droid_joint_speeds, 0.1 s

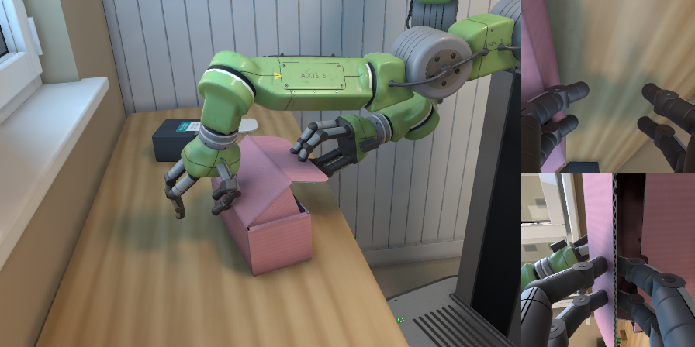R joints -46 -24 27 99 -54 -59 -96, 525 1 943, 99 -2 -13, -13 1 -99, 0, tips 19 -6 144, 18 6 147, -18 7 145, -18 -7 145. L joints -10 50 16 30 47 -98 -140, 727 1 900, 21 -34 -92, 98 4 20, 49, tips 18 39 146, 18 -26 146, -18 -38 146, -18 39 146. Torso joints 683. Base. Camera 871 718 1326, -31 -83 -46, -93 37 -6

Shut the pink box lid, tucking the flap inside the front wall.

[0.05, 0.18, -0.19, -0.15, -0.57, 0.21, 0.37, 1.00, 0.000, 0.000, 0.000, 0.000, 0.000, 0.000, 0.000, 0.000, 0.000, 0.000, 0.000, 0.000, 0.00, -0.04, 0.04, 0.03, 0.01, -0.03, 0.02, 0.35, 0.000, 0.000, 0.000, 0.000, -0.031, -0.011, 0.000, 0.000, 0.000, 0.000, 0.000, 0.000, 0.000, 0.000, 0.000, 0.00]
